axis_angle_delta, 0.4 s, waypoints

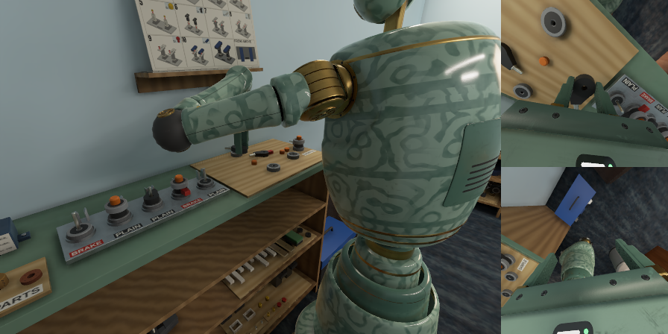R 409 -377 177, 0 0 -100, -38 -93 0, 110. L 381 282 109, 0 0 -100, -61 79 0, 38. Base. Camera -303 611 371, 81 -43 -40, -47 -88 -2

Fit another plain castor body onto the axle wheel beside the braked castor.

right position: 0.0 0.0 0.0; rotation: -0.99 -0.17 0.03 0.1
left position: -1.2 12.2 -0.4; rotation: 0.00 0.02 -1.00 28.7; gripper: 2.8
base: 0.0 0.0 0.0
